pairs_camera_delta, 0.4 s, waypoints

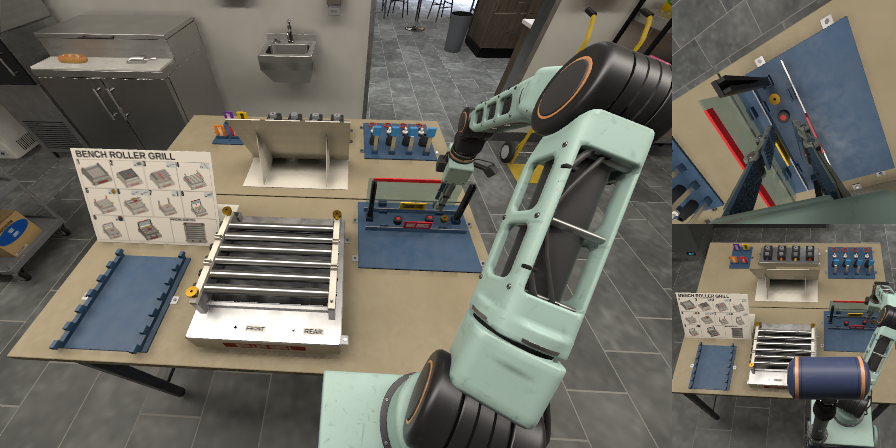R 329 -76 844, 2 55 83, -24 81 -53, 31. Base. Head 3 50. Camera 716, 0 -65 -76

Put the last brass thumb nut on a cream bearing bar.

position x=+47 y=+10 z=+21 rotation rx=+1.4 ry=-7.0 rz=-8.4 | base forward=+0 left=+0 turn_left=+0.0
